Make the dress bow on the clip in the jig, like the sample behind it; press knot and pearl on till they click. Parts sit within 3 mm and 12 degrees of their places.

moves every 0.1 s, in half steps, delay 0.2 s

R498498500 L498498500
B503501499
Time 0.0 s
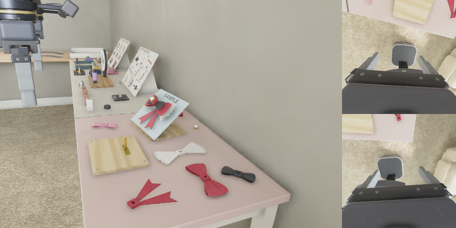C521 R433536360500600500549500413110e385463300 L399538434500600500550500413110e323463432

B510504495
B519509489
B529513484
B538516479
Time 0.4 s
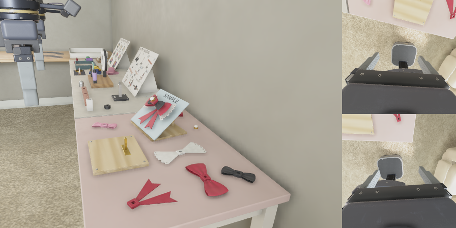C521 R435536361500600500548500412110e386463301 L402537435500600500549500413110e324463434

B545519475
B551522472
B558524469
B560525468
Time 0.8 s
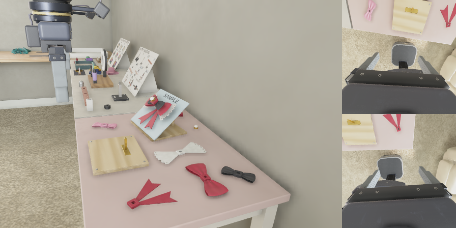C521 R447536368500600500542500409110e393463311 L419537445500600500543500410110e340463447

B561525467
B562526466
B561525467
B558524469
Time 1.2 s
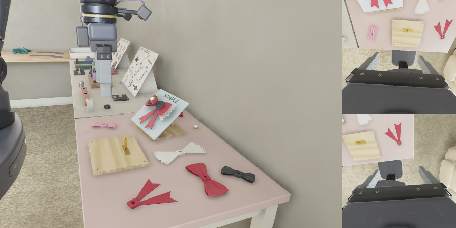C521 R466536379500600500533500406110e406463326 L445538457500600500534500406110e366463467

B551521472
B546520475
B539517479
B531514483
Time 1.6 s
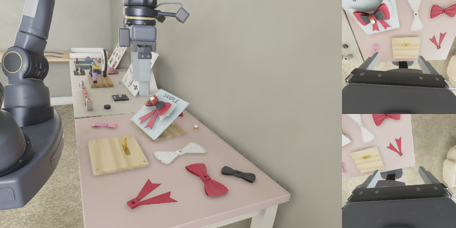C521 R484536386500600500525500403110e420463339 L471538466500600500525500403110e393463483

B521509488
B511504494
R494498495
hold
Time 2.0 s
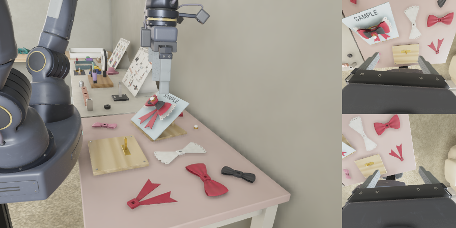C521 R493536389500600500520500402110e428463346 L484538470499600500520500402110e409463491

hold
hold
R494528497500512500460
R484558494500526500460
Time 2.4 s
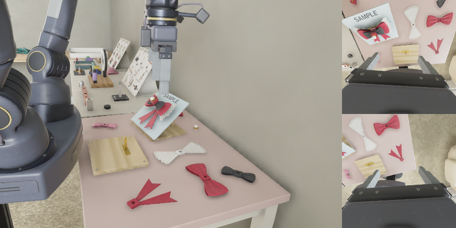C521 R493536388500600500520500402110e429463346 L484537469500600500520500402110e410463492

R479574492500532500460
R479582490500536500500
R479584490500538500500
R479588490500538500500
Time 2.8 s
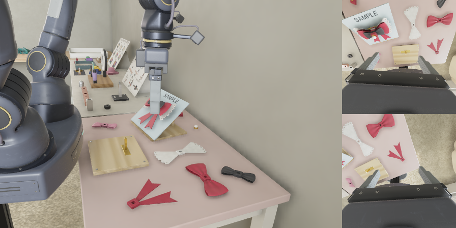C521 R491549387500600500501500400110e429463346 L484538469500600500520500402110e410463492

R479584492500536498500
R479584490500536498460
R479586490500538500460
R479586492500538500472
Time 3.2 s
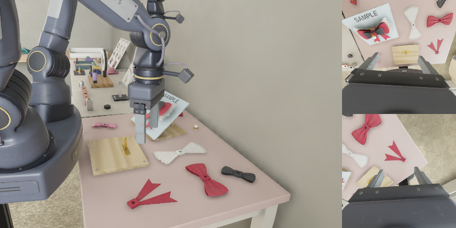C521 R486568385500600500473500404077e434464347 L484538469500600500520500402110e410463492

R479586492500538498500
R479586492500538498500
R479582492500536500500
R481580492500534500500
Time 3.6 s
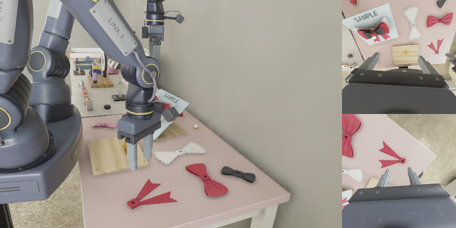C521 R482587383500600500447500415043e444467351 L484538469500600500520500402110e410463491

R485566492500528500500
R488546495500522498500
R492524497 L496498500
hold
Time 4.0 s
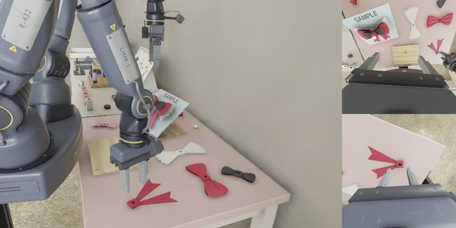C521 R479603381499600500428500430043e457472359 L484538469500600500520500402110e410463491

R498500500500500500500
hold
R500502500
R500518500
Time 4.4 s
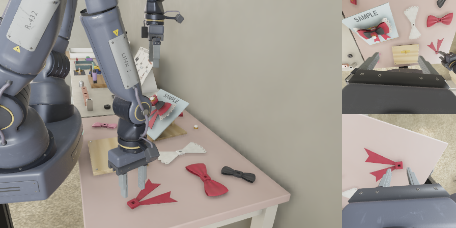C521 R478606381500600500426500433043e459473362 L484537469500600500520500402110e410463492

R500534500
R500538500
R498534500
R498522500
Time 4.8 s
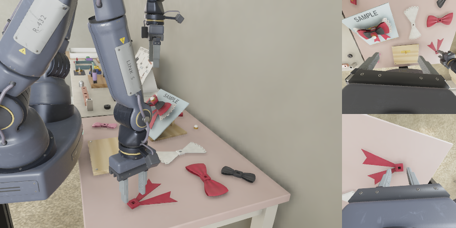C521 R479611381500600500426500433043e463476365 L484538469500600500520500402110e410463492

R498514500
hold
hold
hold
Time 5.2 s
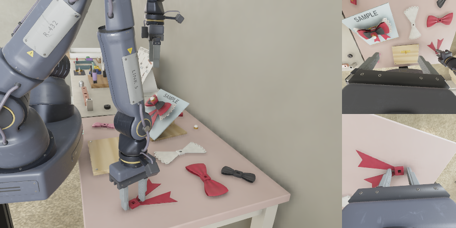C521 R479616381500600500426500433043e468480370 L484538469500600500520500402110e410463492

R498498500500500500460
R498500500500500500460
R498500500500500500460
R500498500500500500465
hold
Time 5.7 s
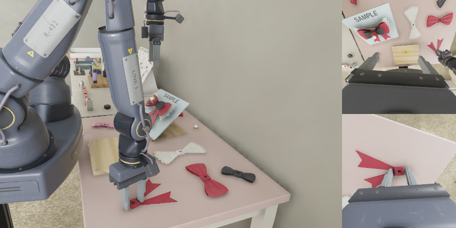C521 R479616381500600500426500433029e468480370 L484538469500600500520500402110e410463492

hold
R498486500
R498460500500496500500
R496440502500486500500
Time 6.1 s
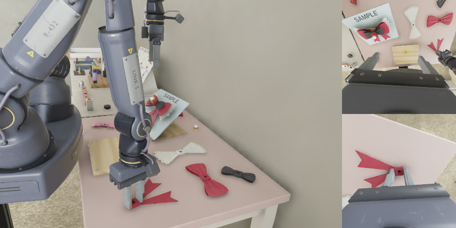C521 R479615381500600500426500433026e468480370 L484538469500600500520500402110e410463492

R495438506500474500500e449466445
R495444512500466500500
R494448519500462500500
R494460519500470500500
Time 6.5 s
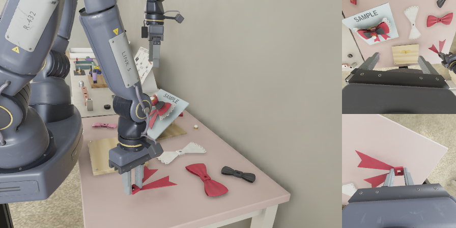C521 R478603382500600500436500423026e459473361 L484537469500600500520500402110e410463492

hold
R498496502
R498500500500500500500
R498498500
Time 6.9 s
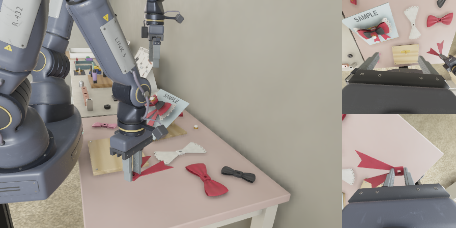C521 R478597385500600500450500413026e452470356 L484538469500600500520500402110e410463492

R497490506500490500500
R494474517500470500500
R491470531500456500500
R488476541500448500500
R487484549500446500500
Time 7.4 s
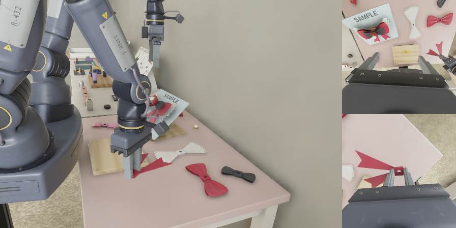C521 R477594387500600500459500409026e451469355 L484538469500600500520500402110e410463492

R485492551500446500500
R485494553500444500500
R485496551500444500500
R485498553502444500500
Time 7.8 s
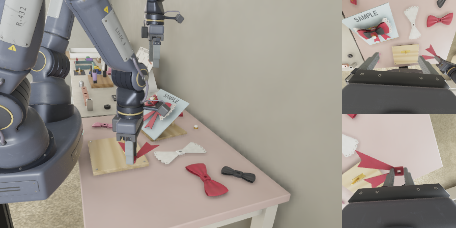C521 R475591397500600499499499400026e451469357 L484538469500600500520500402110e410463492

R485498553502446502500
R485498553500446500500
R485500551500446500500
R485500551500446500500e528518521
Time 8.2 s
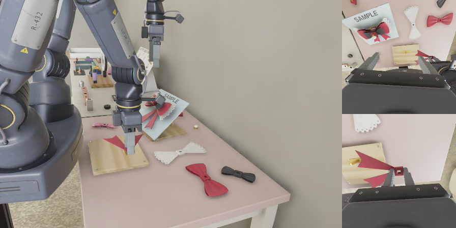C521 R472590408500600500540500408026e455471362 L484538469500600500520500402110e410463492

R487498553502444500500
R487498551502446500500
R485500551500444500500
R485500551500444500500
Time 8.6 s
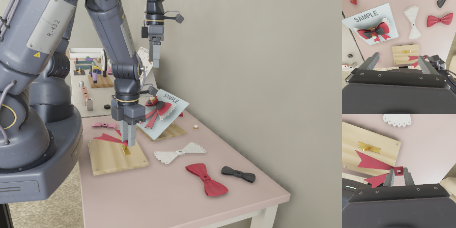C521 R469590420500600500574500432026e461474367 L484538469500600500520500402110e410463492

R485500551500446500500
R485500551500446500500
R485502553500444500500
R487504551502446500500
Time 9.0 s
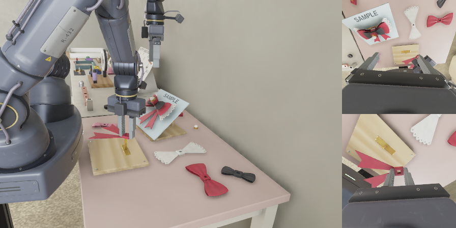C521 R466590431500600500595500469026e466478374 L484538469500600500520500402110e410463492

R487508551502446498500
R485514547500446498500
R488522539500448500500
R491526525502462500500
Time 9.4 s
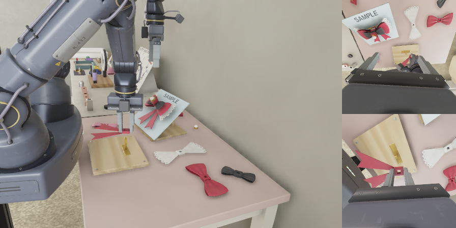C521 R463592442500600500599500510026e470483382 L484538469500600500520500402110e410463492

R495524512502482500500e516524516
R498516502
R498508498500500500500
hold
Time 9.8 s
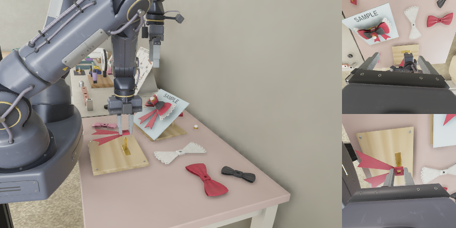C521 R461597449500600500593500538026e474489389 L484538469500600500520500402110e410463492

hold
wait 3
R498496498
hold
hold
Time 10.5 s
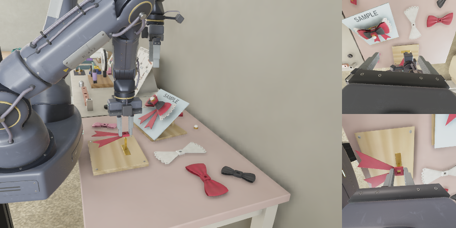C521 R461598448500600500593500538026e474490389 L484538469500600500520500402110e410463492

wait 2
R500502498
R498504498
R498508498
R498510498
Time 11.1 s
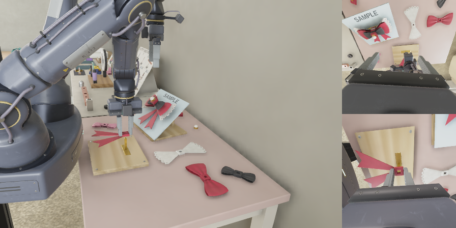C521 R461598448500600500593500538026e474490389 L484538469500600500520500402110e410463492

R498508500
R498508500
R498510498
R498510498
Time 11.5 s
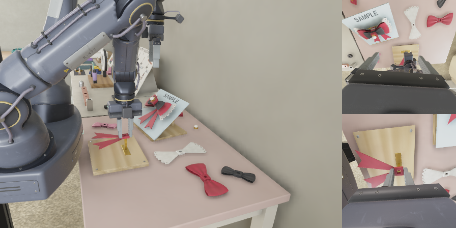C521 R461600448500600500593500538026e475491390 L484538469500600500520500402110e410463492

R500510500
R500508500
R498508498
R498510498
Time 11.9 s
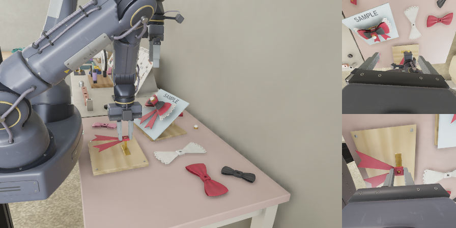C521 R461602448500600500593500538026e475492391 L484538469500600500520500402110e410463492

R498510500
R498510500
R498508498
R498508498
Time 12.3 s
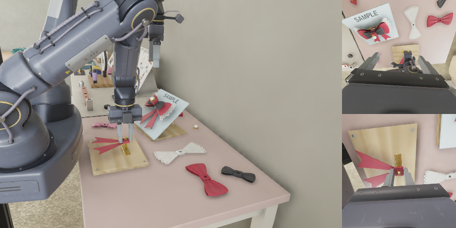C521 R461605448500600500593500538026e476493393 L484538469500600500520500402110e410463492

R498510500
R498510500
R498510498
R500508498
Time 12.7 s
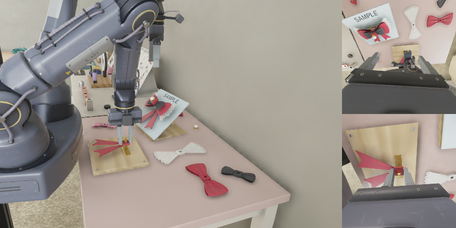C521 R461607448500600500593500538026e476494394 L484538469500600500520500402110e410463492

R500510498
R498510500
R498508500
R498508498
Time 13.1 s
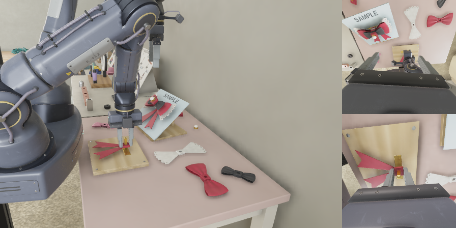C521 R461609448500600500593500538026e477495395 L484538469500600500520500402110e410463492

R498510498
R498508498
hold
hold
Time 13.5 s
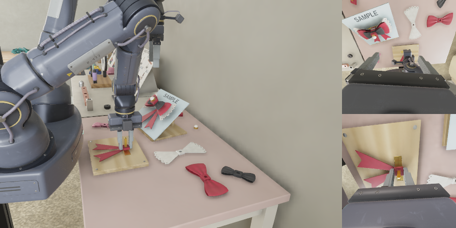C521 R461612448500600500593500538026e477497396 L484538469500600500520500402110e410463492

hold
R498498500500500500517
hold
hold
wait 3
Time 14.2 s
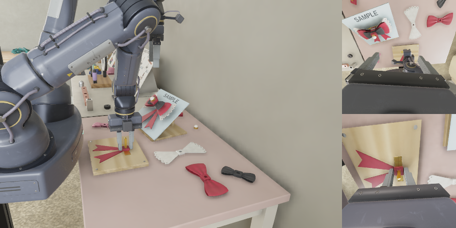C521 R461612448500600500593500538037e477497396 L484538469500600500520500402110e410463492

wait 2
R498468498
R502436498
R513418491e489464449
R528416483e490466437
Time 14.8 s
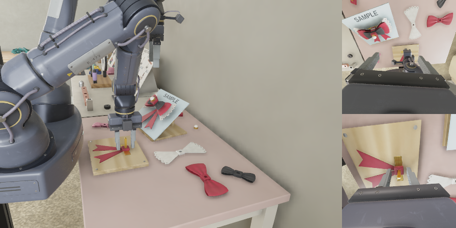C521 R461609448500600500593500538043e477495395 L484538470500600500520500402110e410463492

R553434471e497478431
R577458460e505492432
R589478453e510504437
R589492451e514512445
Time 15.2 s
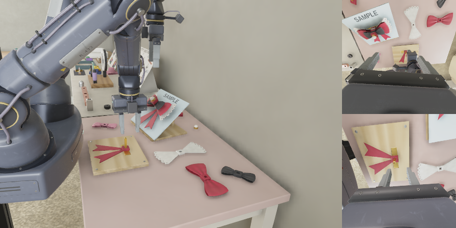C521 R468593445500600500593500538043e474488382 L484538469500600500520500402110e410463492

R589498451
R591498451 L500502498500500500460
R593498451 L509524493500496500460
R591500451 L520548486500492500460
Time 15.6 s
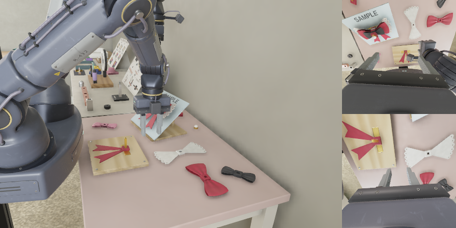C521 R488590434499600500593501538043e477490369 L484538469500600500520500402110e410463492

R591502451 L528572479500490500500
R591504451500498498500 L535584475500488500500
R589512453 L537588476500486498460
R587526455 L537590476500486498460
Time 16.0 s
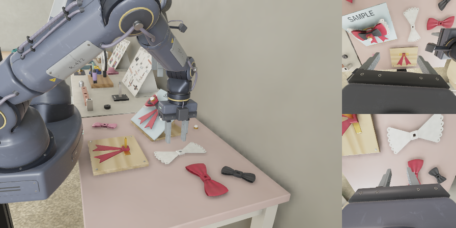C521 R508590424499600500593501538043e480494362 L488547467499600500525500403099e417464490

R570546463e529554491 L537590476500486498472
R549560473 L536588478500486498500
R526556487 L537586476498486498500
R509542495 L537586476498486498500
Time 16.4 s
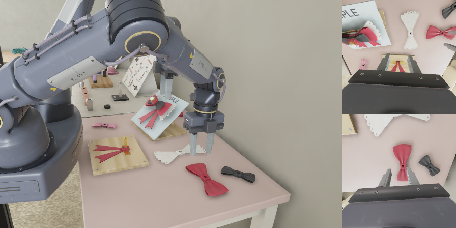C521 R527596414500600500592500539043e484503358 L496567461499600500535501406042e432470484

R500522500 L536588478500486500500
L536586478500488500500
L532582479500488498500
R498498500 L528574481500488498500
